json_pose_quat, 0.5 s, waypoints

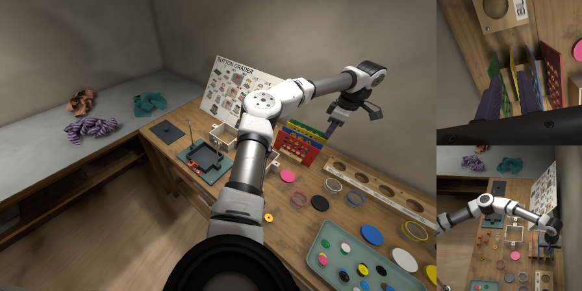R 793 -329 152, 0 0 -100, -83 56 0, 22. Base. Head 10 47. Camera 248 13 593, 67 11 -73, 17 -99 0
{"arm": {"position": [0.793, -0.329, 0.152], "rotation": [0.000, -0.468, 0.884, 0.002], "gripper": 0.022}, "base": [0.000, 0.000, 0.000], "head": [0.169, 0.822]}

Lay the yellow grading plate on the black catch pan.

{"arm": {"position": [0.790, -0.325, 0.118], "rotation": [0.000, -0.472, 0.882, 0.002]}, "head": [0.172, 0.821]}
